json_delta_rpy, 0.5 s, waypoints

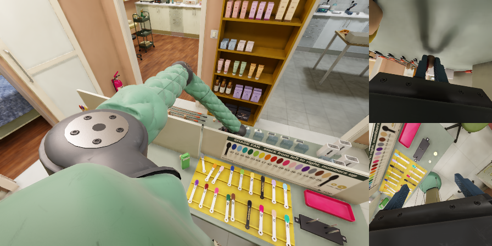R 618 -283 1303, 0 0 -100, -17 -98 0, 110. L 666 473 845, -33 66 -68, -89 -45 0, 17. Base. Head 53 46. Camera 114 64 1677, 41 55 -72, 80 -60 -1

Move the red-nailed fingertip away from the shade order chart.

{"right": {"position": {"x": 0.2, "y": 0.5, "z": 0.1}, "rotation": {"roll": -0.1, "pitch": 0.0, "yaw": 0.0}}, "left": {"position": {"x": -0.2, "y": -0.3, "z": -6.9}, "grip": 0.00}, "base": {"forward": 0.4, "left": 0.2, "turn_left": 0.0}, "head": {"pan": -0.1, "tilt": -0.1}}
